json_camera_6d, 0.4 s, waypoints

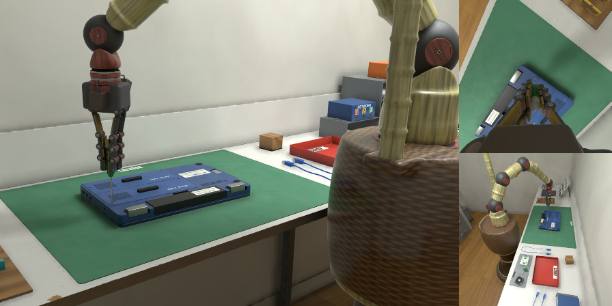R -269 21 1075, -2 96 27, -97 -9 25, 13. Base. Camera 448, 2 -96 -27
{"arm": {"position": [-0.269, 0.021, 1.075], "rotation": [-0.260, 0.252, -0.932, -0.965, -0.089, 0.245], "gripper": 0.013}, "base": [0.000, 0.000, 0.000]}

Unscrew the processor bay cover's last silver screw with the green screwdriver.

{"arm": {"position": [-0.266, 0.027, 1.077], "rotation": [0.654, 0.212, -0.726, -0.756, 0.160, -0.634], "gripper": 0.000}, "base": [0.000, 0.000, 0.000]}
